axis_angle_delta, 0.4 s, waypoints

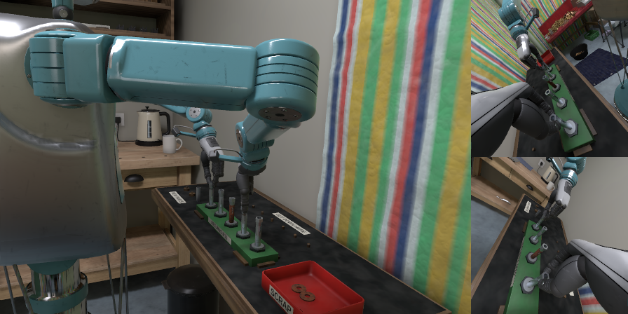R 432 -66 117, 0 -1 -100, 47 88 -1, 4, tips 15 32 124, 16 58 126, 7 44 64. L 433 160 115, 0 0 -100, -20 98 0, 3, tips 16 -34 124, 16 -60 126, 6 -44 66. Base. Camera 37 -815 422, 43 88 -21, 90 -43 4

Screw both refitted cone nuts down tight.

right position: 0.1 0.0 0.0; rotation: 0.00 0.00 -1.00 38.2; gripper: 0.0; thumb: 0.1 1.1 -0.3; index: 0.1 -1.0 -0.4; middle: 0.0 0.0 -0.1
left position: -0.1 -0.1 0.0; rotation: 0.00 0.00 -1.00 38.2; gripper: 0.0; thumb: 0.0 -0.9 -0.2; index: 0.1 1.0 -0.3; middle: 0.0 0.0 -0.3
base: 0.0 0.0 0.0
